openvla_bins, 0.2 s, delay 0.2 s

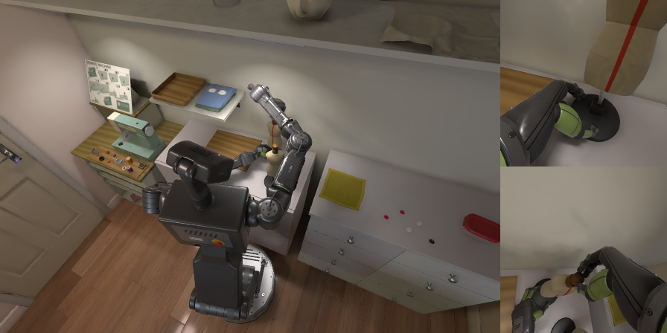R 134 -265 1226, 8 60 80, 84 -46 27, 18, tips 13 30 124, 24 64 126, 6 61 125, -10 42 56, -22 42 51. L 123 -79 1459, 77 27 57, 10 84 -53, 61, tips 20 -10 125, 23 -86 125, 9 -86 125, -9 -41 65, -21 -40 58. Base. Camera 1147, -7 -60 -80

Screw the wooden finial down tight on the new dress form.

129 129 128 124 90 76 82 129 125 128 128 131 128 128 132 128 128 127 131 128 127 129 128 128 128 128 128 128 169 128 128 128 128 128 128 128 128 128 128 128 128 128 128 128 128 128 128
